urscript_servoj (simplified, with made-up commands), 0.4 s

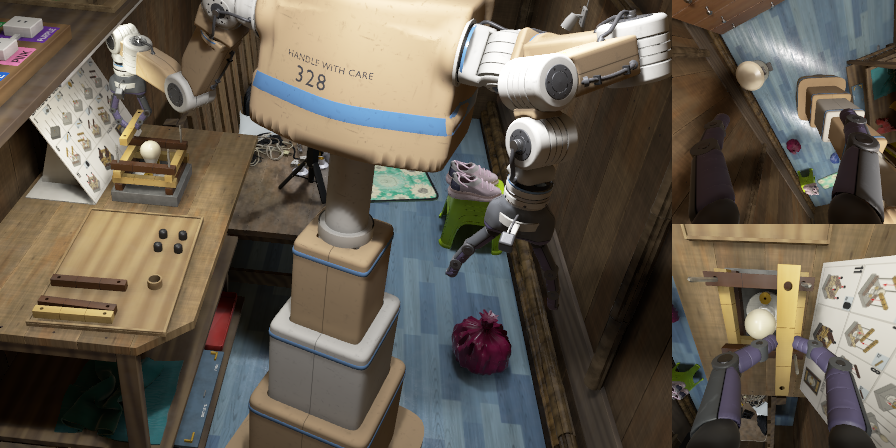R joints -10 24 110 78 6 -104 -45, -123 -676 198, -1 0 -100, 36 -93 -1, 13, tips 0 -14 145, 0 16 146. L joints 129 45 -125 92 -84 26 -140, 400 393 467, 0 0 -100, 0 -100 0, 126, tips 0 75 146, 0 -74 147. Torso joints 734. Base. Camera 1243 452 1113, -76 -29 -57, -41 91 7
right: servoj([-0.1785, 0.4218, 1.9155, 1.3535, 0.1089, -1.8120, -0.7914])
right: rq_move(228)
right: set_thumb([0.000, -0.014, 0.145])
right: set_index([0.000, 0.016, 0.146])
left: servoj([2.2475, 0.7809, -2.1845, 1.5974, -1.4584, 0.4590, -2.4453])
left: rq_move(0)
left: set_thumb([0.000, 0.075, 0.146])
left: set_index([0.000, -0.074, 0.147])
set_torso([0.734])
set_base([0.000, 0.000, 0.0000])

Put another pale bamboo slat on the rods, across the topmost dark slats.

right: servoj([-0.1820, 0.4865, 1.8921, 1.2390, 0.1142, -1.7587, -0.7671])
right: rq_move(255)
right: set_thumb([0.000, 0.009, 0.133])
right: set_index([0.000, -0.020, 0.125])
